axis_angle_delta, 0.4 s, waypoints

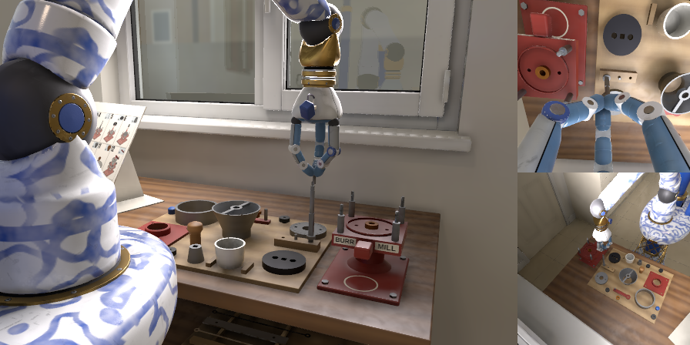R 498 -160 180, 0 1 -100, 40 92 1, 0, tips 0 -7 146, 6 4 145, -10 5 144. Camera -244 -387 352, 89 41 -23, 42 -91 0

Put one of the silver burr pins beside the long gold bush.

position: -0.2 -9.8 -2.2; rotation: -0.02 0.01 1.00 19.0; gripper: 0.0; thumb: 0.0 1.1 -0.6; index: -1.3 -0.8 -0.9; middle: 1.1 -0.5 -0.6
